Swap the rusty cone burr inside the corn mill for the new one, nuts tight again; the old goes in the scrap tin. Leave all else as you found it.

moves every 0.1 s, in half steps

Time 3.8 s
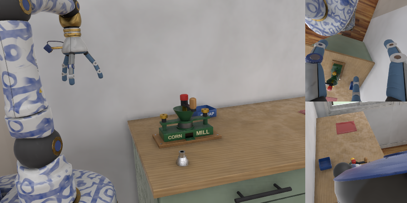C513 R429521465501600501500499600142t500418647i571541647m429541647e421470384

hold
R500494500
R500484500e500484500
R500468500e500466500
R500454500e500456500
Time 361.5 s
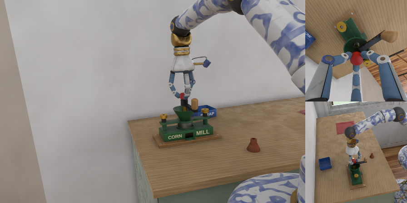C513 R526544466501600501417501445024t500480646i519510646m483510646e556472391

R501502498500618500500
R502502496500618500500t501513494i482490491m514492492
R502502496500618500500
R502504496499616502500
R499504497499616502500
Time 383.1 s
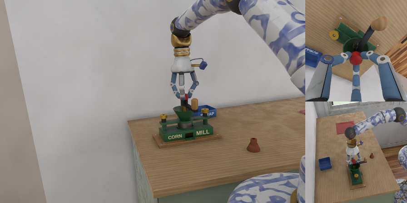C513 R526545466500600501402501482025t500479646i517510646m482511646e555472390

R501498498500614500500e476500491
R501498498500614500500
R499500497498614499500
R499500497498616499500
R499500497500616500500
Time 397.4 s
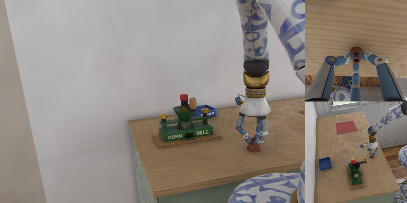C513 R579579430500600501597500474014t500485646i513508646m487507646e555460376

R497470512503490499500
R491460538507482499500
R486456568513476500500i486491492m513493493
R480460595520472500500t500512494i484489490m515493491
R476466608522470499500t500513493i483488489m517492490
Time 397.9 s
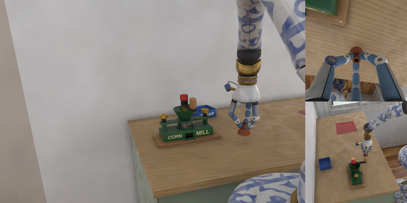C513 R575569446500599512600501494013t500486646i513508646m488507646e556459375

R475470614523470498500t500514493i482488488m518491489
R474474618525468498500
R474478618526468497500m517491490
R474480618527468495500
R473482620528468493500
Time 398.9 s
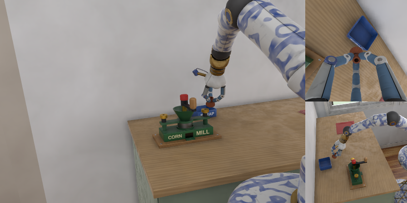C513 R561560510496585552587477544013t500486646i514508646m488507646e557480398

R475500614528474487500
R478506604526476488500
R485514579520478485500
R492520551516480485500
R495512524509486491500
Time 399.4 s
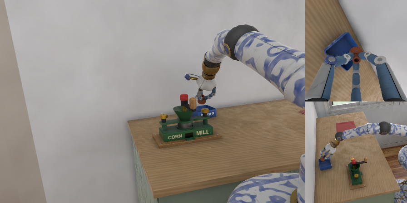C513 R557563531495577564572459556013t500486646i514507646m488507646e560500410

hold
hold
R500498500502500501500
hold
R500502500
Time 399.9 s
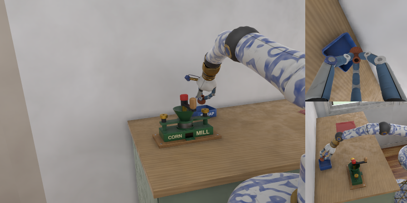C513 R557563531494576564571458556013t500486646i514507646m488507646e561501411

R499520502
R498542504i481488488m517493490
R499552502
R500552500
R501540498
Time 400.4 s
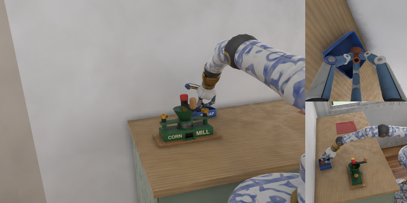C513 R556574532494576564571458556013t500486646i514507646m488507646e561506412

R501526498
R500510500
hold
hold
hold
Rt500507497i490494495m509496496
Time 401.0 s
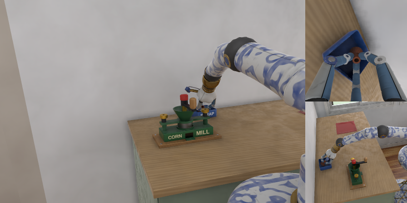C513 R556577532494576564571458556013t500486646i514507646m488507646e561508413

Rt500500501i499500500m501500500
Rt500499500i501500500m499500500
Rt500499499i501501499m499501499
Rt500498499i501501499m499501499
R499496497t500498499i501501499m498501499
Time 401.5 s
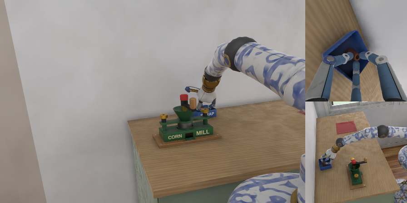C513 R556576532494576565571458556018t500483646i516509646m486508645e561508413

R499490497t500492500i507504500m492504500
R500482500t500491500m491505501
R500474500
R500466500
R502458492498500499500i502501500
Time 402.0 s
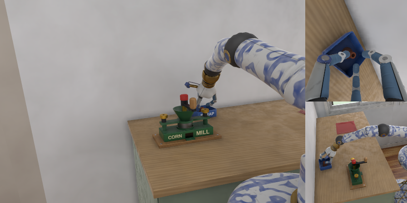C513 R556570531494576564571458556036t500474646i522513646m478513646e561505412

R502450481495498497500
R502440457484498497500
R505434432476496495500
R508434411469496495500e487426461
R511436401465496495500
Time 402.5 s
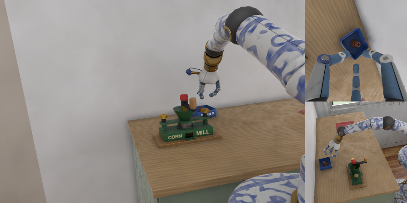C513 R558555515496587550568466565037t500473646i524513646m477513646e559489405

R511438397463496494500
R511440397463496494500
R510444394460498495500
R510446394460498495500
R511452397460496495500
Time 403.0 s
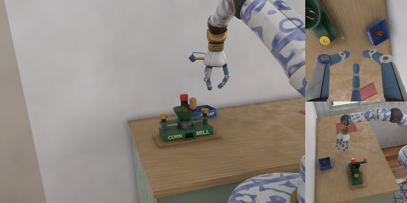C513 R560540487499598520565486574037t500473646i524513646m477513646e558475394

R512458404462496496500
R509472425470496497500
R505486447479496497500
R503496470487498499500
hold
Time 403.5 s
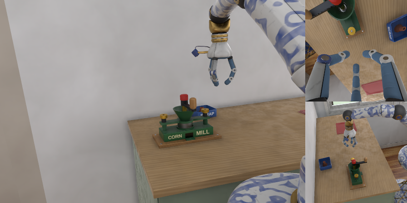C513 R562535472500600502563498577037t500473646i524513646m477513646e559469390

hold
hold
hold
hold
hold
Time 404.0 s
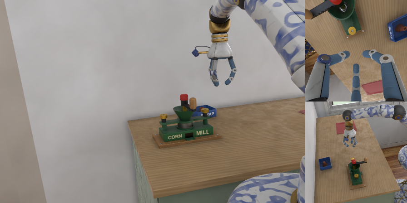C513 R562535472500600501563499577037t500473646i524513646m477513646e559470390

hold
hold
hold
hold
hold
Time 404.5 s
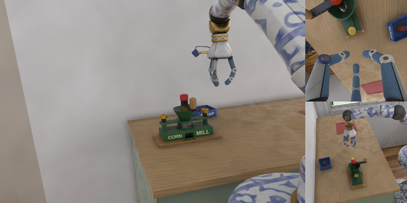C513 R562535472501600501563499577037t500473646i524513646m477513646e559470390

done
